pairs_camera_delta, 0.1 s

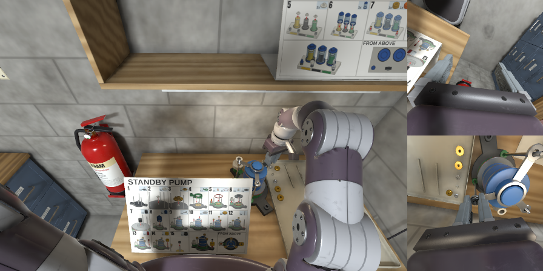R 277 103 742, -1 71 70, -92 26 -28, 18. L -383 344 495, 1 72 69, -96 20 -20, 94. Base. Camera 769, 0 -72 -69

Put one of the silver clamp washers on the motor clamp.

R: position x=+0 y=+0 z=+0 rotation rx=+0.0 ry=+0.1 rz=-0.1 grip=+12 | L: position x=+0 y=+0 z=+0 rotation rx=+0.1 ry=+0.0 rz=+0.0 | base forward=+0 left=+0 turn_left=+0.0
